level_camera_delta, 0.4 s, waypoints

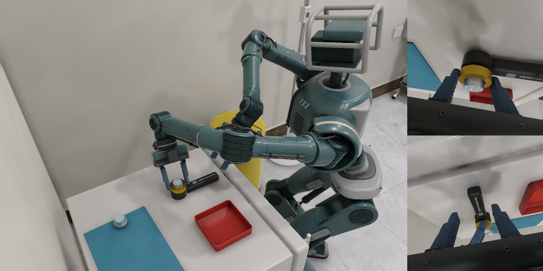R 25 815 885, -51 82 -27, 48 1 -88, 56. L -114 841 808, 22 82 -54, 92 1 38, 53. Base. Camera 892, -2 62 78, 100 3 0

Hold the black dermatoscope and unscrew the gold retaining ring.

R496509499500500500500 L500504500500500500489 B500500500
